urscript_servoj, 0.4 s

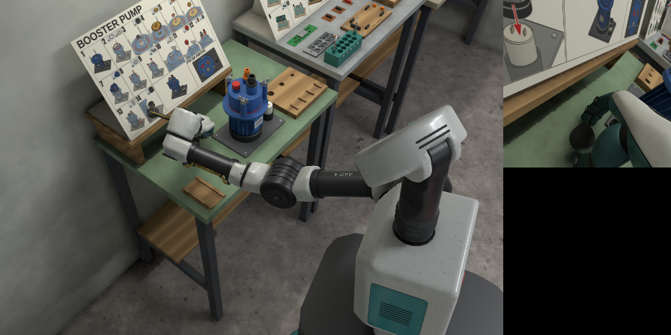R joints 63 -1 41 -37 -86 87, 690 -320 798, 12 1 -99, 10 -99 0, 47, tips 15 16 125, 24 78 126, 7 78 125, -10 40 66, -22 39 59. Torso joints 232. Base. Camera 96 511 1898, 27 -57 -77, -90 -43 0
servoj([1.1045, -0.0221, 0.7111, -0.6512, -1.5029, 1.5145])
rq_move(130)
set_thumb([0.015, 0.016, 0.125])
set_index([0.024, 0.078, 0.126])
set_middle([0.007, 0.078, 0.125])
set_ring([-0.010, 0.040, 0.066])
set_little([-0.022, 0.039, 0.059])
set_torso([0.232])
set_base([0.000, 0.000, 0.0000])

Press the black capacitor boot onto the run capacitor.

servoj([1.1087, -0.0212, 0.7036, -0.6491, -1.5014, 1.5154])
rq_move(136)
set_thumb([0.015, 0.018, 0.125])
set_index([0.024, 0.075, 0.126])
set_middle([0.007, 0.075, 0.125])
set_ring([-0.010, 0.040, 0.065])
set_little([-0.021, 0.039, 0.059])
set_base([0.000, 0.000, 0.0003])
